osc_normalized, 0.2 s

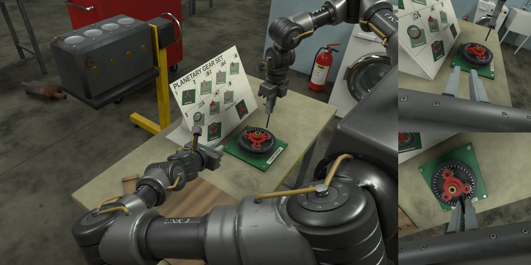R 484 -309 172, 0 2 -100, -6 -100 -2, 5. L 509 -48 144, 20 -91 -38, -98 -21 0, 19. Base. Camera 45 527 821, 53 -56 -64, -72 -69 1

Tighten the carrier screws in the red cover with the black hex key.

[-0.009, -0.016, -0.057, -0.014, -0.002, -0.007, 0.99, 0.001, 0.006, -0.002, 0.000, 0.000, 0.000, 0.66, 0.000, 0.000, 0.000]
